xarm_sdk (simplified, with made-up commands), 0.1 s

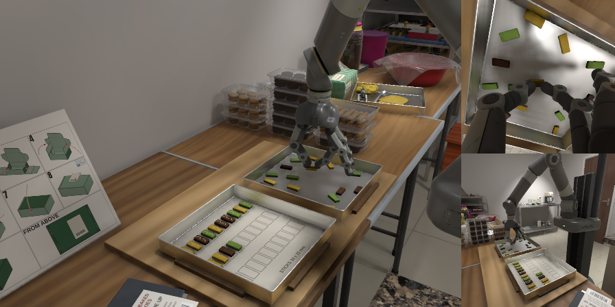R 532 -48 66, 0 0 -100, -88 -48 0, 8, tips 0 -17 175, 30 99 175, 0 15 177, -30 98 175. Camera -60 897 608, 63 -65 -43, -72 -69 -1
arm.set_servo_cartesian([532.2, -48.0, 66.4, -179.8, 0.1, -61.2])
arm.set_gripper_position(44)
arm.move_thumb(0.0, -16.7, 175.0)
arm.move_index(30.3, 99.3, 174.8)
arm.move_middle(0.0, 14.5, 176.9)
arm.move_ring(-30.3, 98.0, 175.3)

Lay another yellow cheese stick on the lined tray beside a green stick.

arm.set_servo_cartesian([529.3, -26.3, 90.3, -180.2, -0.2, -46.2])
arm.set_gripper_position(0)
arm.move_thumb(0.0, -12.6, 173.5)
arm.move_index(30.3, 97.9, 175.6)
arm.move_middle(0.0, 8.6, 174.8)
arm.move_ring(-30.3, 97.0, 175.3)
